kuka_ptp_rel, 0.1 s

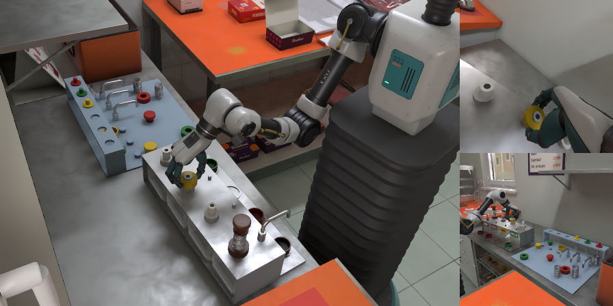R joints 22 4 104 -4 -89 10, 530 -271 952, 0 0 -100, 98 -20 0, 42, tips 15 19 124, 24 75 125, 6 77 125, -10 42 56, -22 42 51. Torso joints 395. Base. Camera 1085 408 1834, -54 -52 -67, -74 67 7

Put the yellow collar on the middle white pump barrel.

PTP_REL {A1 -0.15, A2 0.02, A3 -0.20, A4 0.02, A5 0.35, A6 0.04}
GRIP(27.2)
SET_thumb({thumb_x -0.3, thumb_y -6.0, thumb_z 1.4})
SET_index({index_x 0.3, index_y 3.6, index_z 0.9})
SET_middle({middle_x 0.0, middle_y 2.5, middle_z 0.6})
